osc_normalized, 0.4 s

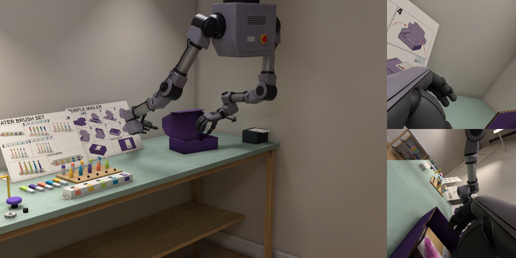R 326 -17 103, 28 43 -86, -6 90 43, 47, tips 16 15 124, 23 78 125, 5 77 125, -14 78 122, -35 79 110. L 484 222 140, 2 -95 -31, -99 2 -12, 47, tips 15 -16 124, 23 -78 125, 5 -78 125, -14 -78 122, -35 -79 110. Base. Camera -1883 1851 693, 76 -62 -19, -63 -78 0

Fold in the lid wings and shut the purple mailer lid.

[0.001, 0.002, -0.006, 0.000, 0.000, 0.000, 0.02, 0.000, 0.000, 0.000, 0.000, 0.000, 0.000, 0.000, 0.000, 0.000, 0.000, 0.000, 0.000, 0.000, 0.000, 0.000, 0.111, -0.210, -0.026, -0.158, 0.165, 0.164, 0.03, 0.000, 0.000, 0.000, 0.000, 0.000, 0.000, 0.000, 0.000, 0.000, 0.000, 0.000, 0.000, 0.000, 0.000, 0.000, 0.000, 0.000, 0.000]
